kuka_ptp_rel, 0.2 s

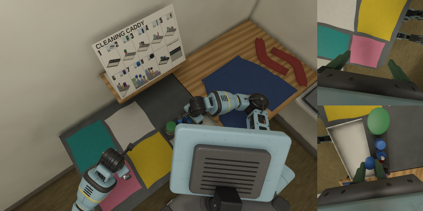R joints 97 54 -71 119 83 -99 -27, 437 -247 176, 0 0 -100, 100 0 0, 27. L joints 104 42 -58 116 92 -116 -18, 435 202 285, 0 0 -100, -100 0 0, 110. Torso joints 416. Base. Camera 259 123 1210, 32 -24 -92, -60 -80 0

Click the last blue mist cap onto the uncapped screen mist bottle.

R: PTP_REL {A1 1.54, A2 -0.91, A3 -1.32, A4 -5.63, A5 -0.17, A6 0.93, A7 -4.44}
R: GRIP(0.0)
L: PTP_REL {A1 0.00, A2 0.00, A3 0.01, A4 0.06, A5 0.02, A6 0.00, A7 0.06}
